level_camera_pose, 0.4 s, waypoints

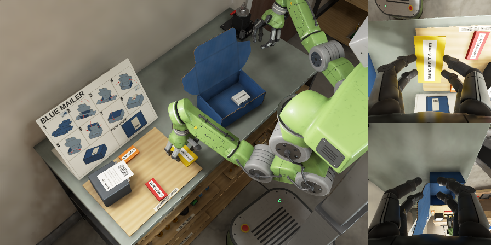R 335 1148 1183, -30 93 -22, 61 1 -80, 29, tips 18 -23 147, 18 23 146, -18 23 146, -18 -23 147. L -9 1231 693, -1 100 0, -75 0 -66, 52, tips 19 34 146, 18 -34 146, -18 -33 146, -18 34 146. Base. Camera 1338, 0 83 55, 100 0 0
R584787546470593478561501420029t500500500i500500500m500500500r500500500 L498808423499600500425500434052t500500500i500500500m500500500r500500500 B500500500

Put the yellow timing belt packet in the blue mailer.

R584787546470593478560501420030t500500499i500501499m500500501r500500499 L514804447500600500469500405036t500488497i500519496m500518496r500481496
